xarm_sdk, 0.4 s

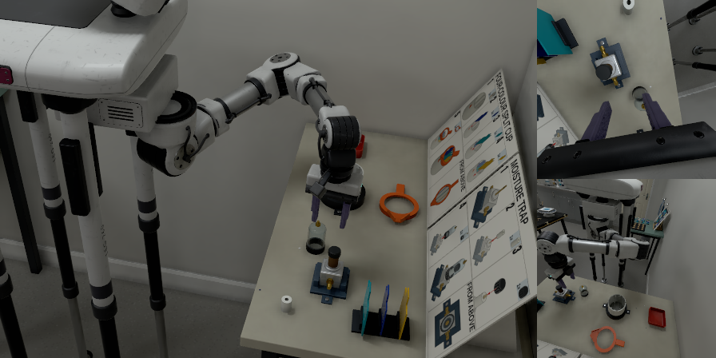R 610 -28 139, -1 0 -100, -99 12 1, 52. Base. Camera 635 -1119 1037, -12 80 -59, 98 18 4
arm.set_servo_cartesian([610.2, -28.2, 138.8, 179.4, 0.2, -97.1])
arm.set_gripper_position(402)
base.move(0.0, 0.0, 0.0)

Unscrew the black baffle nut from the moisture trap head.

arm.set_servo_cartesian([626.0, -66.5, 134.6, 179.5, -0.3, -149.2])
arm.set_gripper_position(387)
base.move(-0.1, -0.1, 0.0)
